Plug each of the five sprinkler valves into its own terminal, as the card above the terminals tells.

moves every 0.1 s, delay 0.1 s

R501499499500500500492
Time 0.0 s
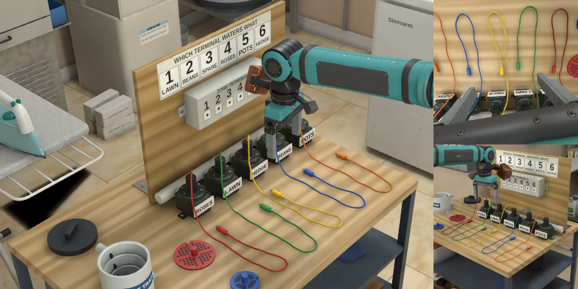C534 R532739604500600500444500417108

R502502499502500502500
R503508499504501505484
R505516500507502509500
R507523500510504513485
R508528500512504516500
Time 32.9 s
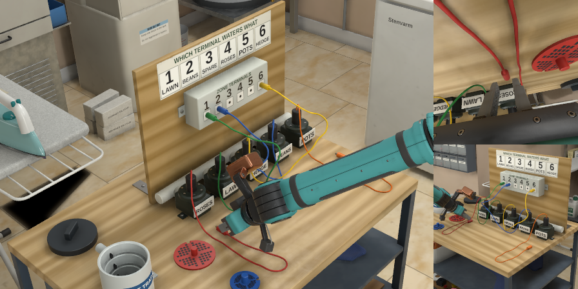C534 R493779577452571552427500432025

R493514507
R496510505
R499505502
R500502501
hold
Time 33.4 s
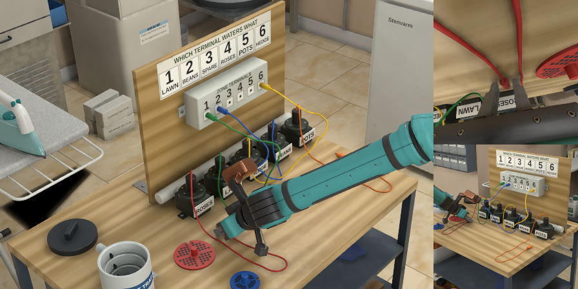C534 R491784579452571551427500431025

hold
R501499500500500501475
hold
hold
hold
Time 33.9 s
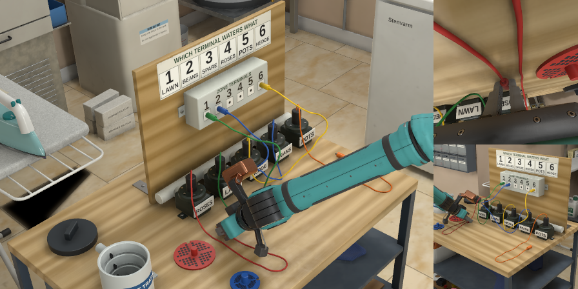C534 R491784579451570551427500431013

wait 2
R501486500
R501471500
R501451500
R501438500500499500500
R501430500
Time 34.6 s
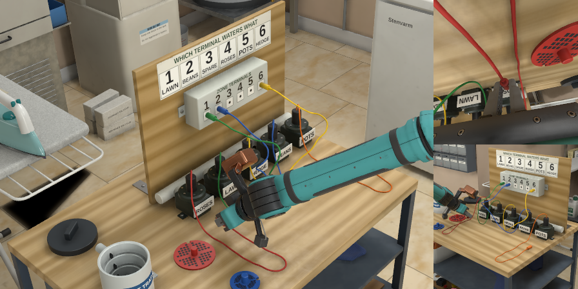C534 R491768579451571551428500431013

R500426500
R501425500500499500500
R502426502
R505427508500499500500
R508431516500499500500
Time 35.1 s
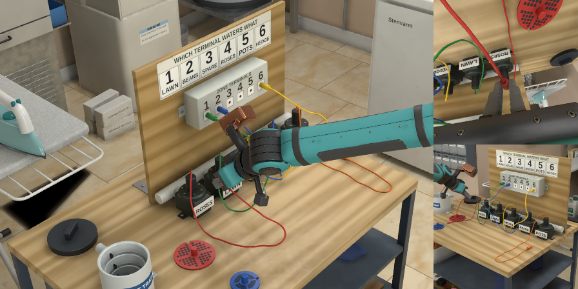C534 R491741580451571550428500430013

R515439530
R522451542500499501500
R527467554501499501500
R531481560501499501500
R532491564501499500500
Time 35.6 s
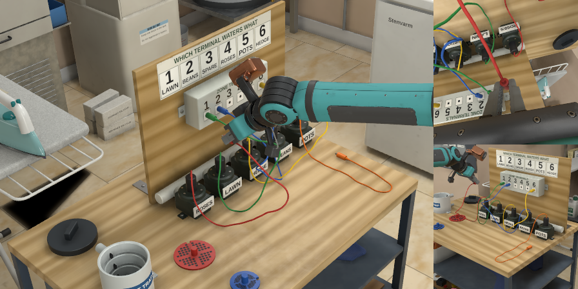C534 R500723597449571549430499429013

R533498565501499500500
R532501566
R531503566
R527505567501500500500
R521508567
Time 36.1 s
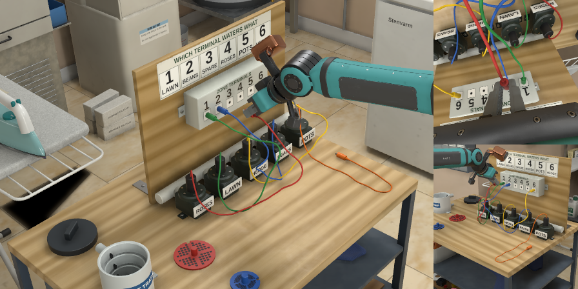C534 R513723624448571548431499428013

R510512562
R499514553
R491514539
R487512525
R490507513
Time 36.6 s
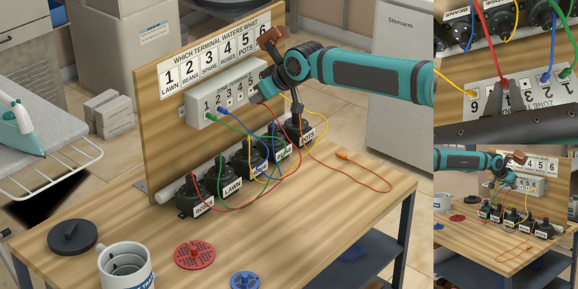C534 R514729645449571549431500428013

R495503505
hold
hold
hold
hold
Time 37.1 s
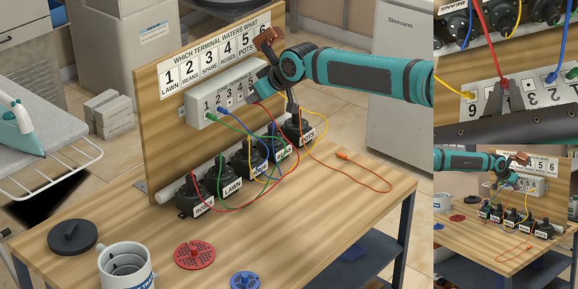C534 R512730646449571549431500428013

hold
R497499501
R494498503
R492499505
R493499505
R493499506
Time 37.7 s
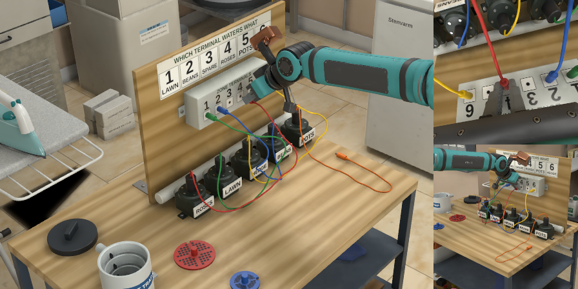C534 R510730648449571549431500428013

R493498506
R492498507
R491499508
R492499507
R493499506
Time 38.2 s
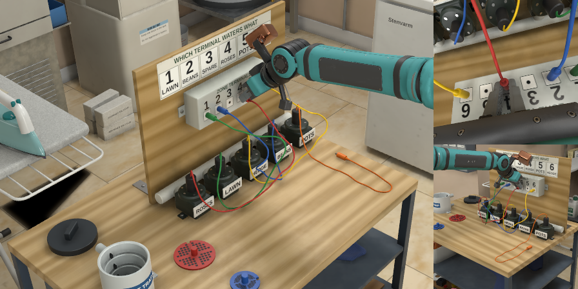C534 R508730650449572548431500428013

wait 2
R499499501
R502499498
hold
R502499498
hold
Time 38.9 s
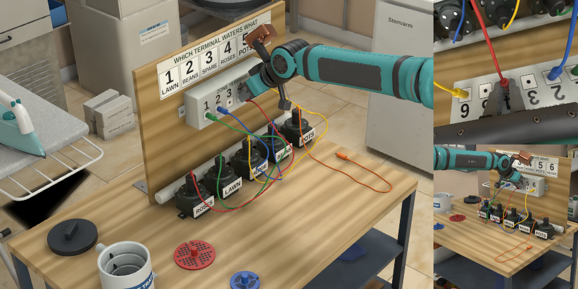C534 R508730650449571549431500428013

hold
R502499498500500500512
hold
hold
hold
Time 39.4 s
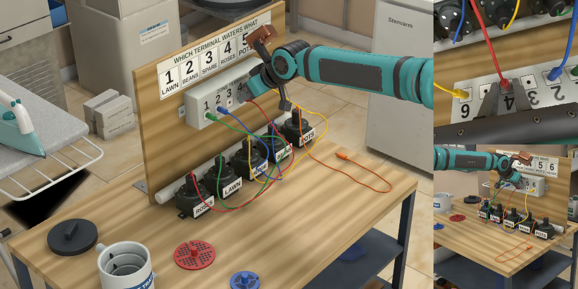C534 R508730650449571549431500428025

R505496495
R513491489
R527486481
R542483475
R554483473
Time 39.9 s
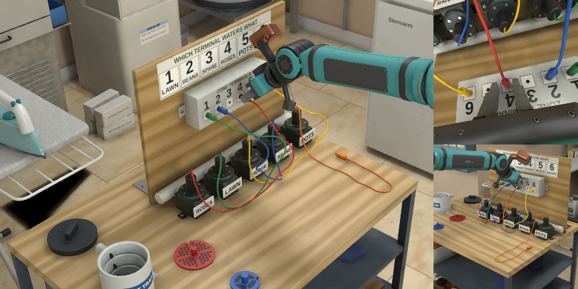C534 R513727646449571549431500428025

R561486474
R564489477500501499500
R565493479
R566496481
R567499483500501500500
